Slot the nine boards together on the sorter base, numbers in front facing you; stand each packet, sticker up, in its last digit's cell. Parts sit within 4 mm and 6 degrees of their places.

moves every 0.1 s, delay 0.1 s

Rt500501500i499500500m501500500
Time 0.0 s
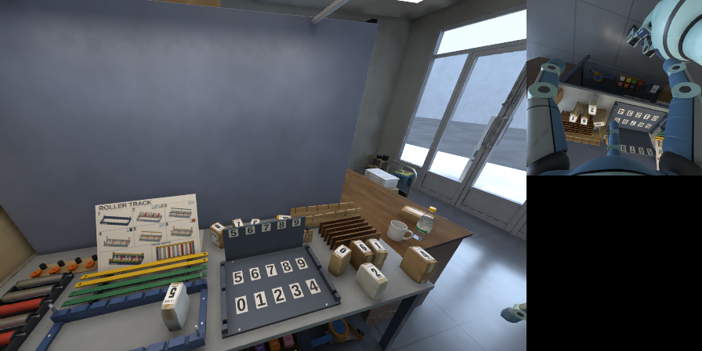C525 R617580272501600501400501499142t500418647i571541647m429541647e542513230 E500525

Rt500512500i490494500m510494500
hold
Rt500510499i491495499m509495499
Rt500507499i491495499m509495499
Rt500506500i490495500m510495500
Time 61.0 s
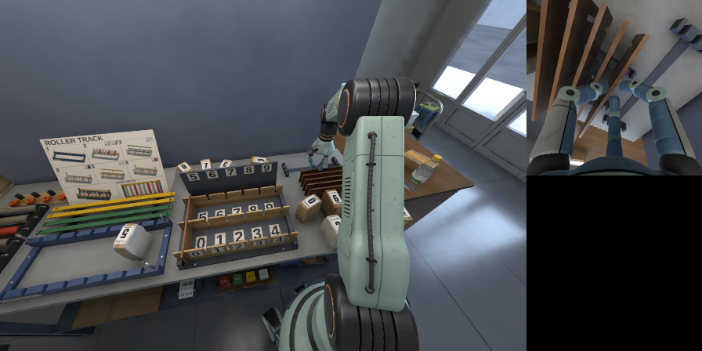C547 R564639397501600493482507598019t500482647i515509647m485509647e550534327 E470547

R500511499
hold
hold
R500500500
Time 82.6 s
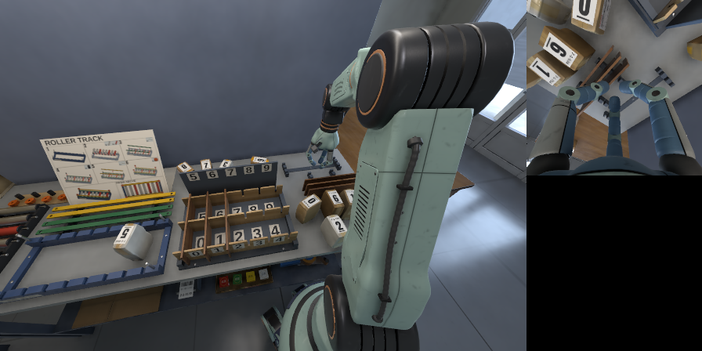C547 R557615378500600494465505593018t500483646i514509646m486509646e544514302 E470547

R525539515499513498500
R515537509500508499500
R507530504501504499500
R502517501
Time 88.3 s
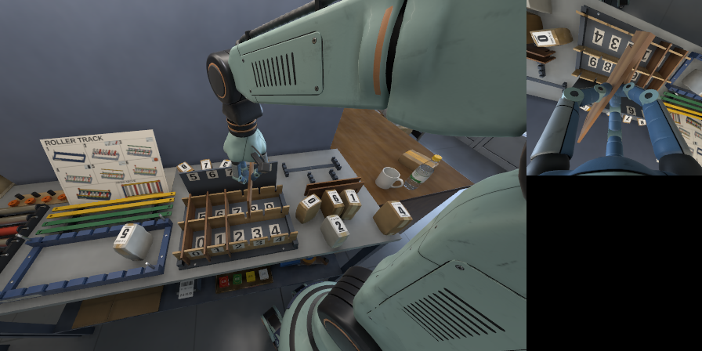C547 R489583327500600504400500498001t500488645i506504645m496504646e545502261 E470547

R487546491500488501500
R494551495500492501500
R499549498
R501541500500499500500
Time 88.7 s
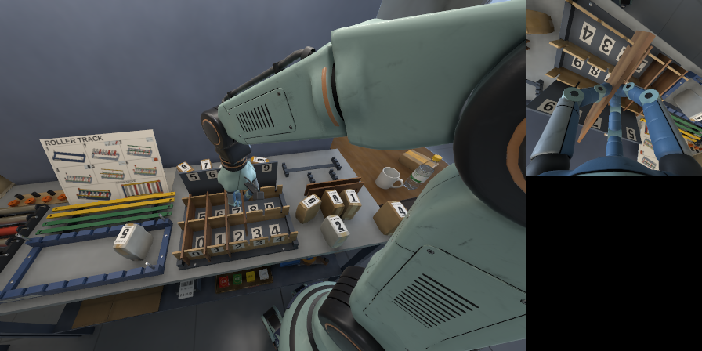C547 R484603323499600504402500483001t500488645i506504645m496504646e541503266 E470547

R500531500
R500518500
hold
hold
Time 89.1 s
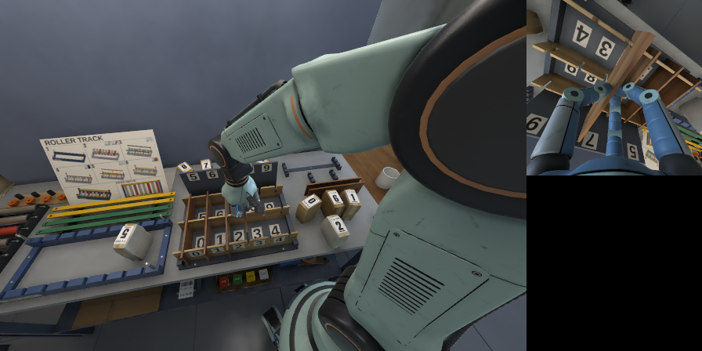C547 R484615323500600504402500482001t500488645i506504645m496504646e536504271 E470547

R500499500501500501500
hold
hold
R500508500500501499500
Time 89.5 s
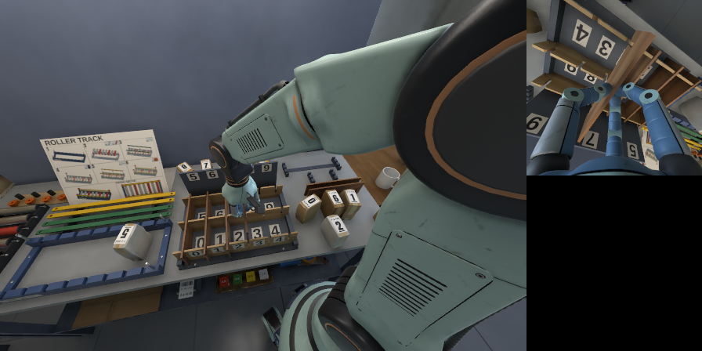C547 R484615323499600504402499482001t500488645i506504645m496504646e536504271 E470547

R500516501500501498500
R500517501500501498500
R500516500
R500517499
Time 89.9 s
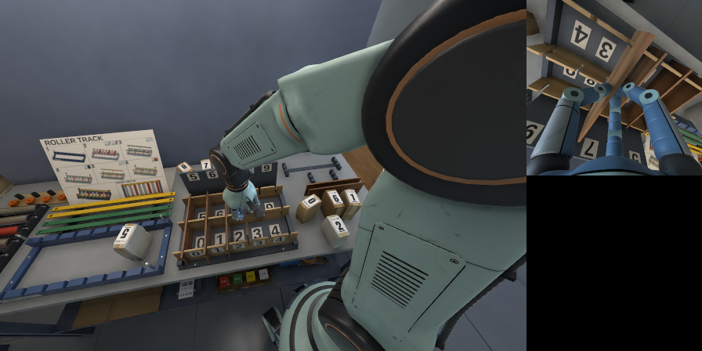C547 R484621324501600504401502484001t500488645i506504645m496504646e533505274 E470547

R500518500
R500522500
R500526500
R500526500
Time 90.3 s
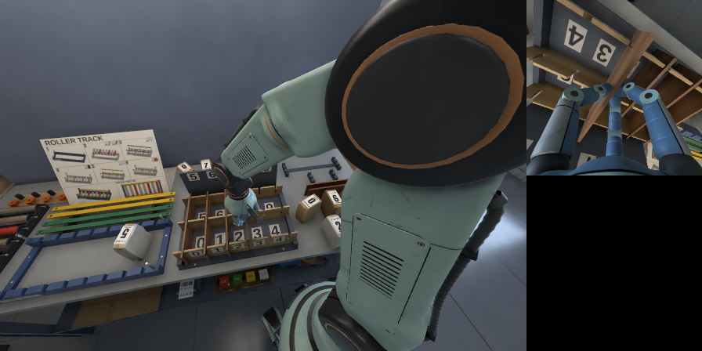C547 R484630324501600504401502484001t500488645i506504645m496504646e528506278 E470547

R500524500
R501519499
R501515499
R500508500
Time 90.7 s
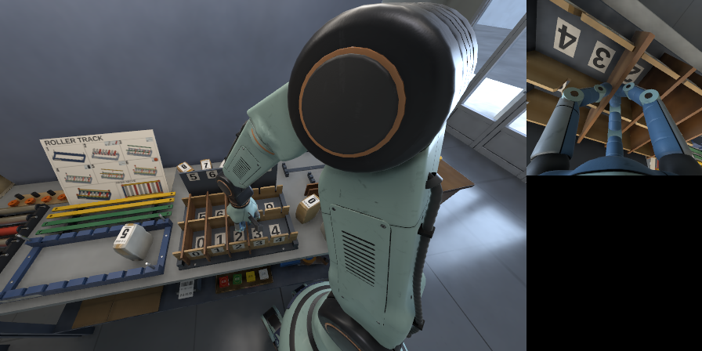C547 R484640324501600504401502484000t500488645i506504645m496504646e523509284 E470547

hold
hold
Rt500518490i479487484m521487483
R500499500t500506497i492495495m508495495
Rt500499500i501500500m499500500
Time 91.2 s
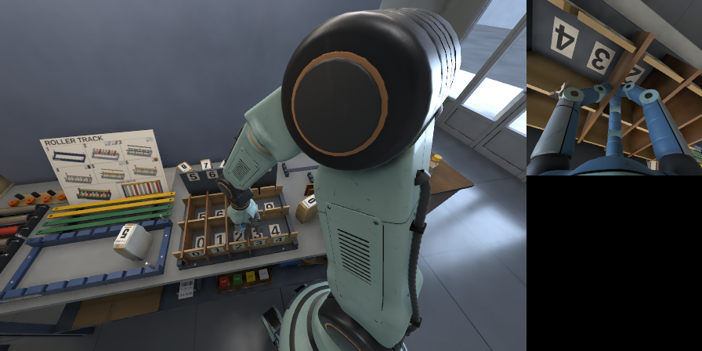C547 R484641324501600504401502484001t500488645i506504645m496504646e521510285 E470547

R500499500t500497500i503501500m498501500
Rt500496500i504502500m496502500
hold
hold
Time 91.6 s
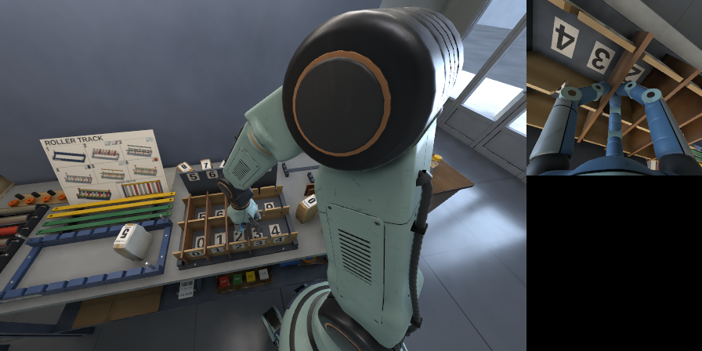C547 R484641324501600504401502484009t500484646i510506645m493506646e522510285 E470547

R500486500t500502500i502501500m496502500
R501471501500501500500t500501500i503502501m494502500
R506459504500505500500i503502501
R512454508499510500500t500499501i503501501
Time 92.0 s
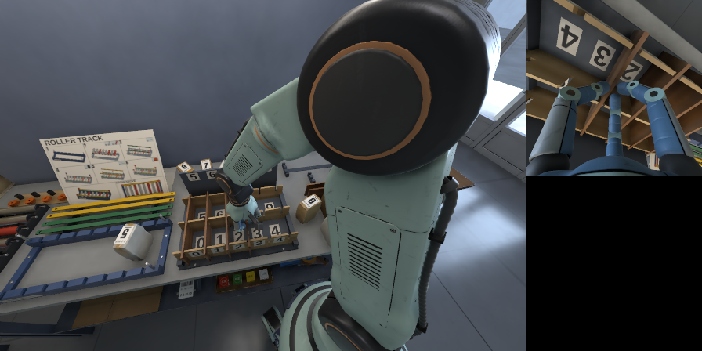C547 R484635324501600505401502484013t500484646i512507645m489508646e526508281 E470547

R520456513499514500500m498501501
R526465516499517500500
R531473520498519500500i501501500
R535479522498520500500m499500500
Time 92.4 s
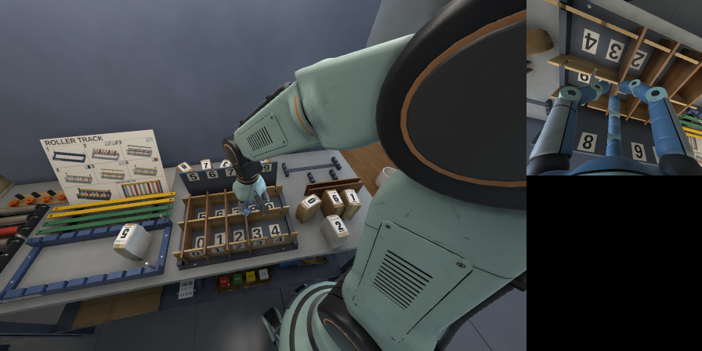C547 R492616329501600503400501504018t500483647i514508646m486509647e536504272 E470547

R537484524499519500500
R539488524499519499500
R540492525499519499500
R541494525499519499500
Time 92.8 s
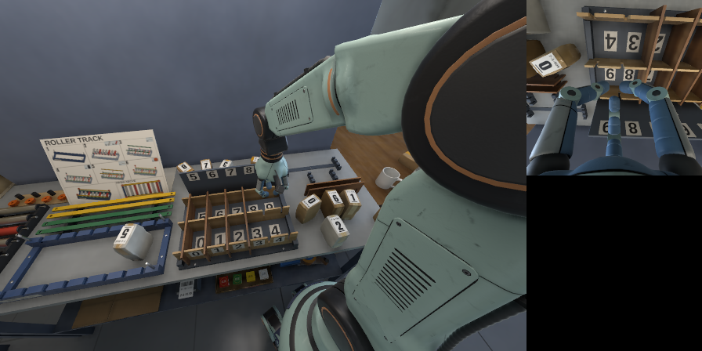C547 R508608339501600500406500533019t500483647i515509646m485509647e538503270 E470547

R541497525499519499500
R540499525500519499500
R541501526500519499500
R540502525499518498500
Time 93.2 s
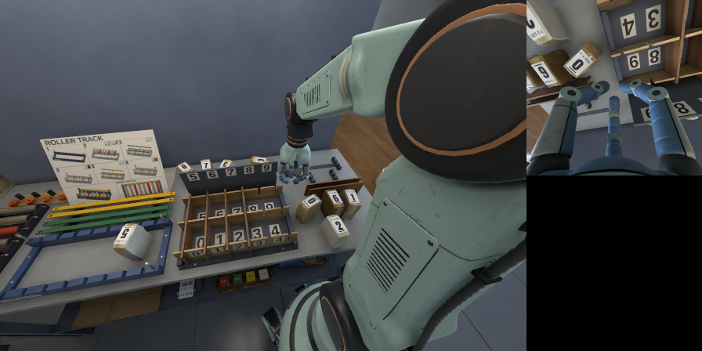C547 R526607350500600498419501559019t500483647i515509646m485509647e538504276 E470547

R540504525499519498500
R540506525499519499500
R540510524499519499500
R539513524499519498500
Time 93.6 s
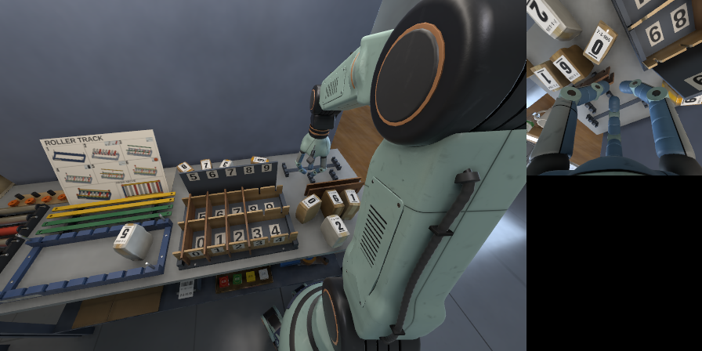C547 R544608362500600496439504580019t500483647i515509646m485509647e541507287 E470547

R537518523500519498500
R535523521500519498500
R530531518499517498500
R525539515499516498500
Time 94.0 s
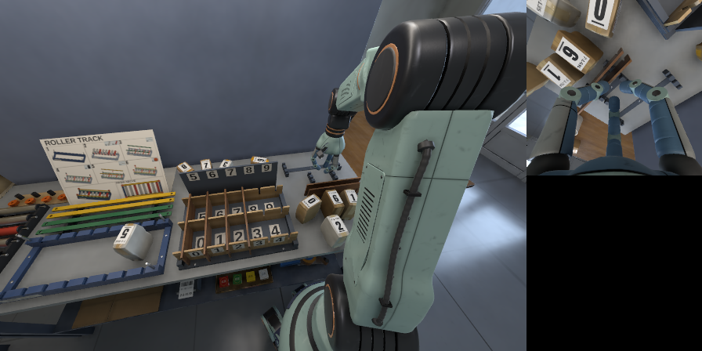C547 R560616372501600494465506594019t500483647i515509646m485509647e546513301 E470547

R516539510500511498500
R507531504501505499500
R502518500
hold
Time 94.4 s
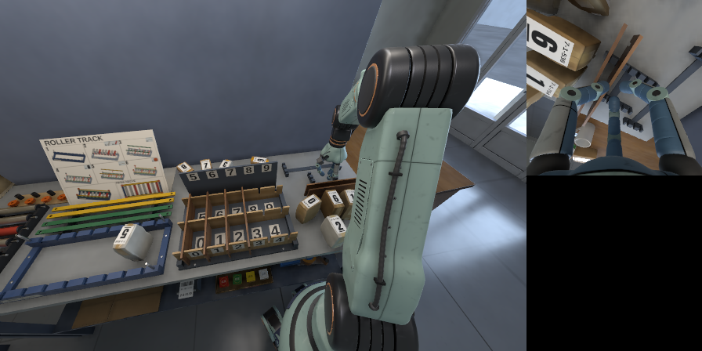C547 R568631377501600493481507598019t500483647i515509646m485509647e550520312 E470547

hold
hold
hold
R499508500
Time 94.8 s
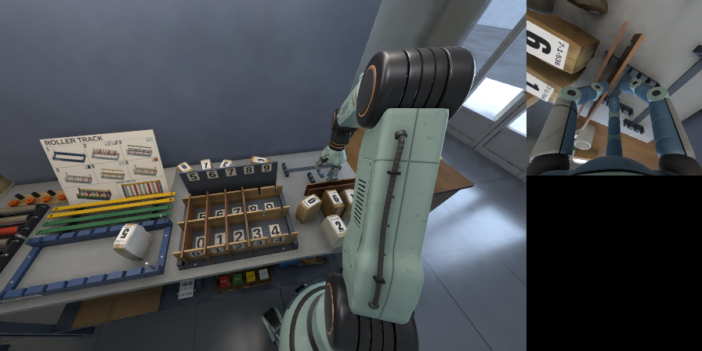C547 R568633377501600494482507598019t500483647i515509646m485509647e550521312 E470547

R499516500499500500500
R500517500
R500515500
R500512499
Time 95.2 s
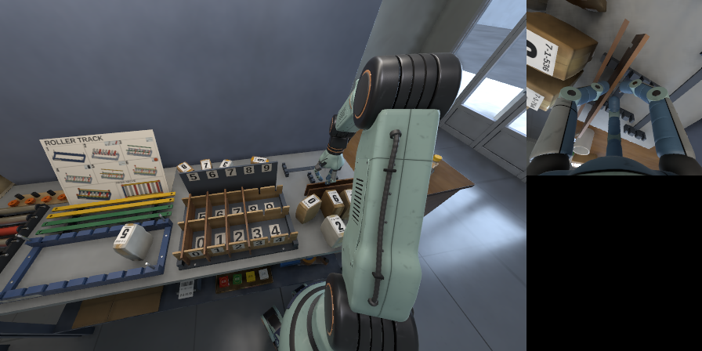C547 R568639377502600492482508598019t500483647i515509646m485509647e551523315 E470547

R500510500
R500506500
hold
hold
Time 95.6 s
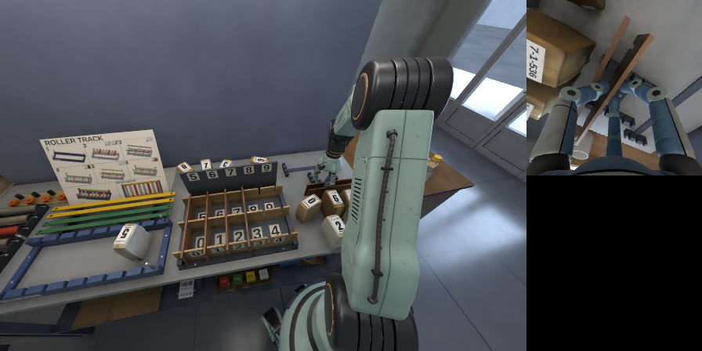C547 R568643377501600493482508598019t500483647i515509646m485509647e551525317 E470547

hold
Rt500506500i496498501m505497500
hold
Rt500506500i496497500m505497500
Rt500501499i494496499m505497499
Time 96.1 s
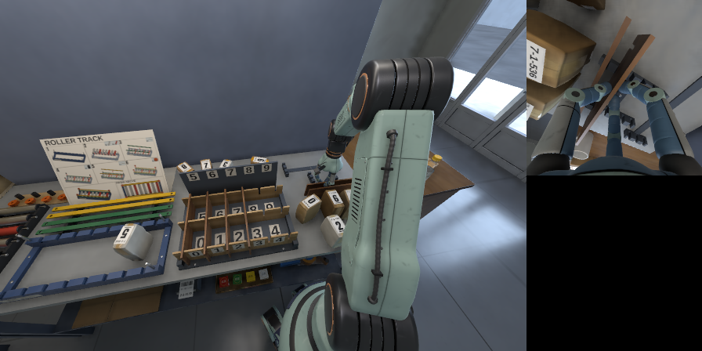C547 R568642377502600493482508598012t500487647i512508647m488507647e551525317 E470547

Ri499499499m505496499
Rm505496499
Rm505496499
Ri499499500m502498499
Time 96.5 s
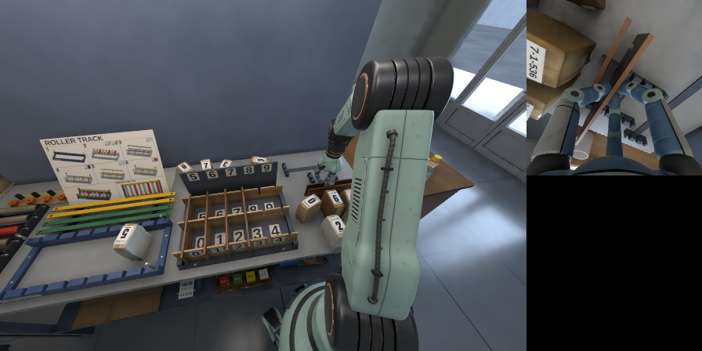C547 R568642377502600493482507598008t500486647i510507647m492505647e551525317 E470547

Rt500511495i487492493m512492492
Rt500520489i477486484m522486482
Rt500526484i472483476m528482474
Rt500525484m527483475
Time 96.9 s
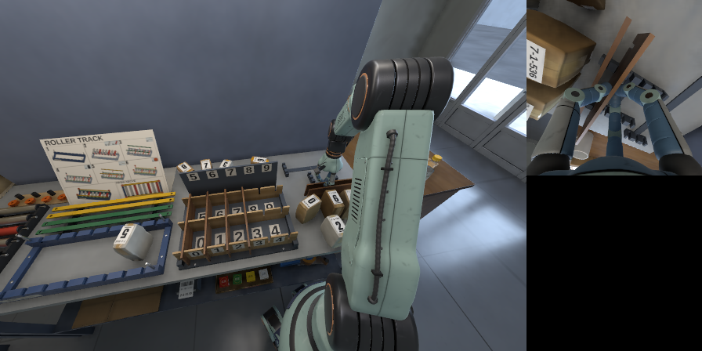C547 R568642377502600493482507598002t500488646i506504645m495504645e551525317 E470547

R500494500
R500484500
R500472500
R499464500500499500500
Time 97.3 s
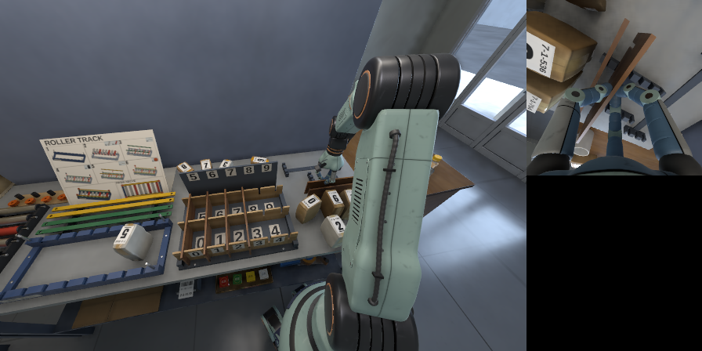C547 R568636377501600493482507598001t500489646i506505645m496505645e550522314 E470547

R497457498500496500500
R493451495500491501500
R488449492501486501500
R483453489501483501500
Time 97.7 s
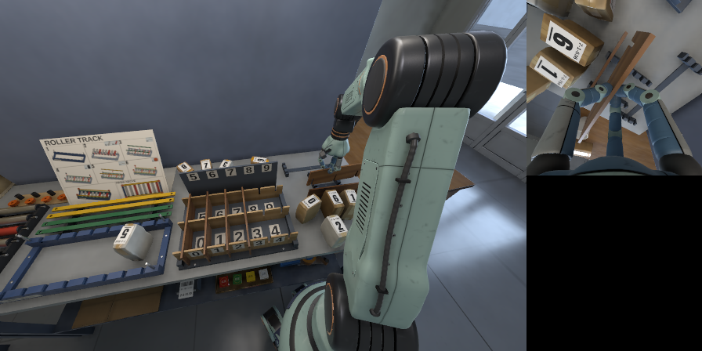C547 R566618375501600494472506596001t500489646i506505645m496505645e548516306 E470547

R478457485501481502500
R474462481501481502500
R471467478500481501500
R467472476500481501500
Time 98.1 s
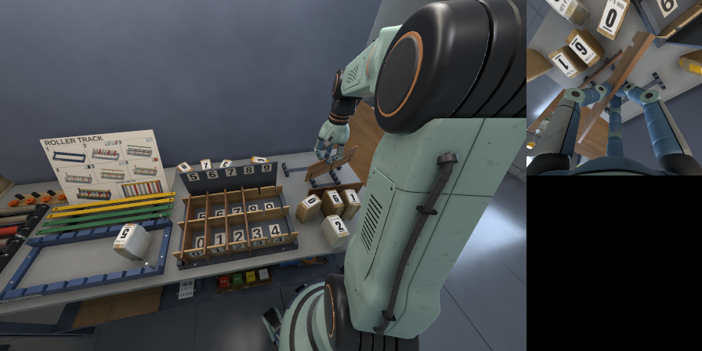C547 R556600367501600496446504584001t500489646i506505645m496505645e544509291 E470547

R464475475501480501500
R463479473501480501500
R462483472501481501500
R461486472501481501500
